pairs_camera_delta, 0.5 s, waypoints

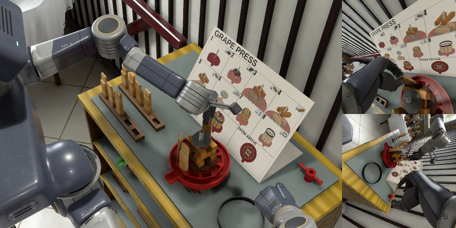R 253 227 1009, 46 29 84, -59 -60 54, 29, tips 15 16 125, 15 77 125, 6 43 74, -10 41 66, -21 39 60. L 107 14 1264, 3 64 76, -30 73 -61, 2, tips 15 -38 124, 22 -55 126, 6 -55 125, -10 -42 56, -22 -42 51. Base. Camera 1143, 0 -66 -75

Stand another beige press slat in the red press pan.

R: position x=-1 y=+0 z=+0 rotation rx=-0.1 ry=+0.0 rz=+0.0 grip=+1 thumb thumb_x=+0 thumb_y=+0 thumb_z=+0 index index_x=+0 index_y=-1 index_z=+0 middle middle_x=+0 middle_y=+0 middle_z=-1 ring ring_x=+0 ring_y=+0 ring_z=-1 little little_x=+0 little_y=+1 little_z=-1 | L: position x=-1 y=+4 z=+6 grip=-2 thumb thumb_x=+4 thumb_y=-28 thumb_z=-13 index index_x=-2 index_y=+16 index_z=-7 middle middle_x=-1 middle_y=+13 middle_z=-7 ring ring_x=+0 ring_y=+0 ring_z=+0 little little_x=+0 little_y=+0 little_z=+0 | base forward=-1 left=+0 turn_left=+0.0
